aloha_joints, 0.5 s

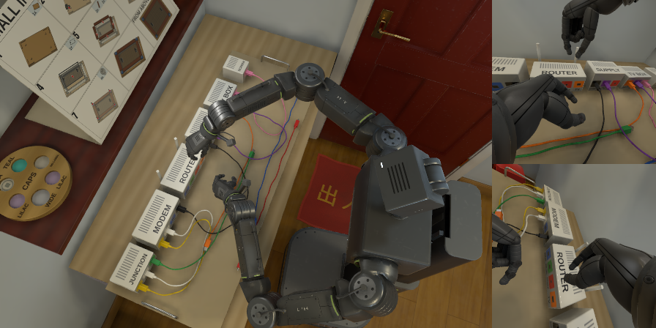R joints 88 40 -90 82 88 -51 1, 630 -139 171, 0 1 -100, 76 65 1, 3, tips 13 28 105, 13 50 105, 5 37 62, -8 34 55, -18 33 50. L joints 50 20 -66 99 36 -49 87, 524 -111 114, -10 -74 -66, -100 6 8, 13, tips 12 -21 104, 12 -57 105, 6 -36 62, -8 -33 55, -18 -33 50. Torso joints 730. Base. Camera 383 402 1397, 6 -41 -91, -98 -22 3
[0.876, 0.351, -1.153, 1.726, 0.626, -0.860, 1.526, 0.16, 0.012, -0.021, 0.104, 0.012, -0.057, 0.105, 0.006, -0.036, 0.062, -0.008, -0.033, 0.055, -0.018, -0.033, 0.050, 1.529, 0.696, -1.571, 1.424, 1.532, -0.883, 0.024, 0.04, 0.013, 0.028, 0.105, 0.013, 0.050, 0.105, 0.005, 0.037, 0.062, -0.008, 0.034, 0.055, -0.018, 0.033, 0.050, 0.730, 0.000, 0.000, 0.000]

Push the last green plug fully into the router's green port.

[0.866, 0.088, -1.264, 1.570, 0.447, -0.852, 1.518, 0.16, 0.012, -0.021, 0.104, 0.012, -0.057, 0.105, 0.006, -0.036, 0.062, -0.008, -0.033, 0.055, -0.017, -0.033, 0.050, 1.535, 0.695, -1.578, 1.424, 1.537, -0.881, 0.025, 0.04, 0.013, 0.027, 0.105, 0.013, 0.051, 0.105, 0.005, 0.037, 0.062, -0.008, 0.034, 0.055, -0.018, 0.033, 0.050, 0.729, 0.000, 0.000, 0.000]
